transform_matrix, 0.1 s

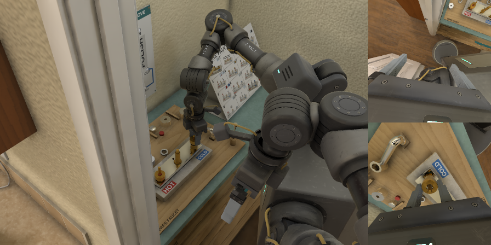R 389 -303 108, 0 0 -100, -61 80 0, 37. L 196 244 554, 21 2 -98, -36 -93 -10, 110. Base. Camera 217 658 1129, 16 -70 -69, -98 -21 0
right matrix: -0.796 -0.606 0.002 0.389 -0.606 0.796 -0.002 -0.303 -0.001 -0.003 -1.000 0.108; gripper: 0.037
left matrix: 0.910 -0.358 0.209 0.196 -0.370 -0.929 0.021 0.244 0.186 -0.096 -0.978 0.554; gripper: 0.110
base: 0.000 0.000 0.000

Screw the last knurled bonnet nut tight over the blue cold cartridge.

right matrix: -0.796 -0.606 0.004 0.389 -0.606 0.796 -0.001 -0.304 -0.003 -0.004 -1.000 0.102; gripper: 0.029
